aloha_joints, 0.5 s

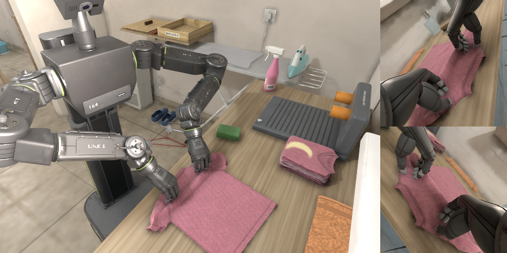R joints 102 30 -122 112 48 -47 79, 511 -42 14, 0 0 -100, 91 42 0, 14, tips 12 26 104, 17 53 105, 3 53 105, -10 53 102, -23 55 92. L joints 78 47 -94 118 45 -61 61, 499 100 14, 0 0 -100, -93 38 0, 13, tips 12 -26 104, 18 -53 106, 4 -52 105, -11 -53 102, -23 -55 92. Torso joints 705. Base. Camera 893 -312 647, -56 55 -62, 70 72 0
[1.363, 0.817, -1.643, 2.059, 0.777, -1.059, 1.059, 0.17, 0.012, -0.026, 0.104, 0.018, -0.053, 0.106, 0.004, -0.052, 0.105, -0.011, -0.053, 0.102, -0.023, -0.055, 0.092, 1.776, 0.523, -2.126, 1.947, 0.837, -0.816, 1.384, 0.17, 0.012, 0.026, 0.104, 0.017, 0.053, 0.105, 0.003, 0.053, 0.105, -0.010, 0.053, 0.102, -0.023, 0.055, 0.092, 0.705, 0.000, 0.000, 0.000]

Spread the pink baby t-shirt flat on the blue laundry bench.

[1.357, 0.825, -1.643, 2.079, 0.766, -1.067, 1.071, 0.17, 0.012, -0.026, 0.105, 0.018, -0.053, 0.105, 0.004, -0.053, 0.105, -0.011, -0.053, 0.102, -0.023, -0.055, 0.092, 1.772, 0.530, -2.124, 1.969, 0.820, -0.830, 1.399, 0.18, 0.012, 0.026, 0.104, 0.018, 0.053, 0.105, 0.003, 0.053, 0.105, -0.010, 0.053, 0.102, -0.023, 0.055, 0.092, 0.705, 0.000, 0.000, 0.000]
